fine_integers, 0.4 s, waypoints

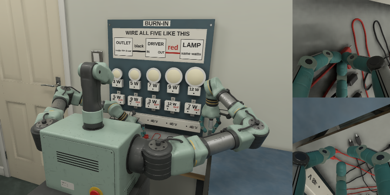R 509 -350 133, 12 -1 -99, -60 80 -8, 24, tips 0 -20 147, 17 10 147, -17 10 147. L 573 30 17, 31 -65 -69, 30 -63 72, 2, tips 0 9 145, 8 -3 144, -9 -4 145. Base. Camera -505 -367 583, 91 32 -28, 34 -94 2
50870,-34996,13345,-9633,28768,-724,2359,0,-1976,14668,1715,987,14659,-1720,989,14672,57251,3002,1691,22906,5138,2179,219,0,879,14492,804,-346,14428,-897,-381,14468,0,0,0

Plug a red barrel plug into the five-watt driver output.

50901,-35002,13326,-9635,28768,-720,2379,0,-1996,14675,1707,1039,14695,-1705,1039,14694,57275,3025,2903,22911,5140,2180,2593,0,1964,14650,1741,-1006,14632,-1917,-1107,14707,5,-1,0
